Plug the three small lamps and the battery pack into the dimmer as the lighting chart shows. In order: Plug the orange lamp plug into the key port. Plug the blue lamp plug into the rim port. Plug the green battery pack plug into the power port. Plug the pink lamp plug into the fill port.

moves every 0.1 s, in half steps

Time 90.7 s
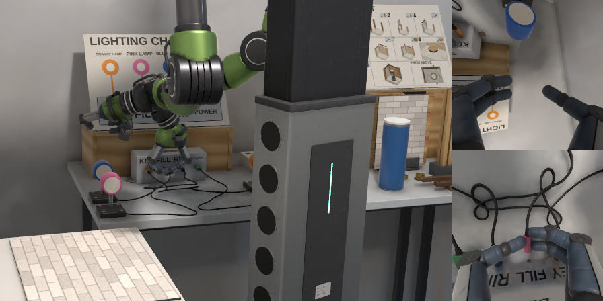C515 R459657763491599495409490461004t500489626i512509630m488511630e522562735 L417617727449558564417488446043t500531629i512470631m488470630e484565621

R494498519
R495500518
R495500518
R495498518
R494498521
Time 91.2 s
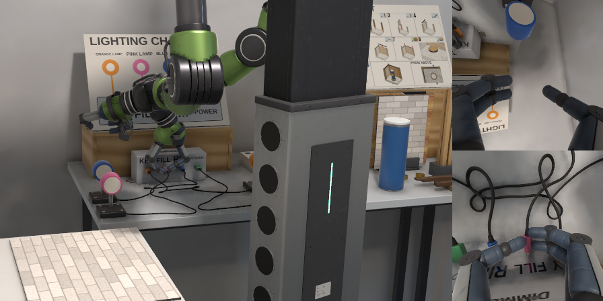C515 R457657767491599495409490460004t500489626i512510630m488511630e519560737 L417617727449557564417488446043t500531629i512470631m488470630e484565621

R493498526
R491496527
R492496524
R495498516501500502500
R497496508
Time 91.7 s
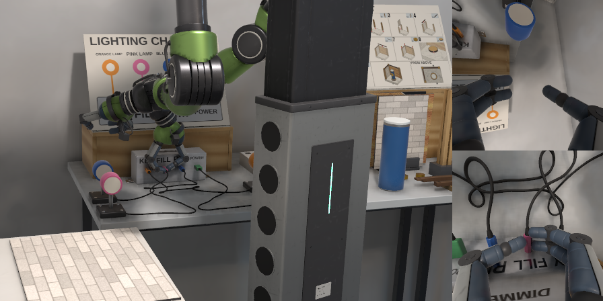C515 R457657768491599495409490460004t500490625i512510630m488511631e517559739 L417617727449557564417488445043t500531629i512470631m488470630e484565621

R501496502
R503496496
R504498494
hold
hold
